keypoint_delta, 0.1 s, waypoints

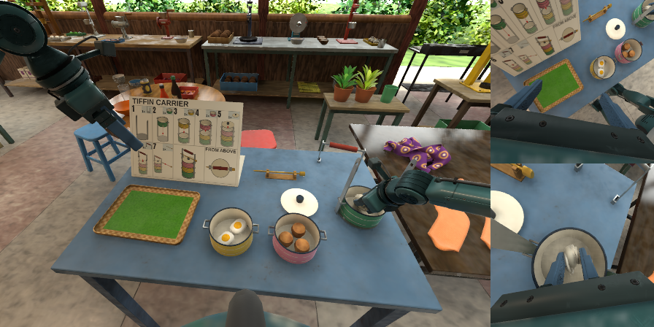R 369 511 435, -2 84 55, 83 -29 48, 28. L -254 237 388, 31 92 23, 64 -1 -77, 109. Base. Head 0 40. Camera 1389, 0 64 77, 100 0 0

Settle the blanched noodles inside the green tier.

R499503500511501502496496505 L500500500500501500501501501 B500500500 E500500
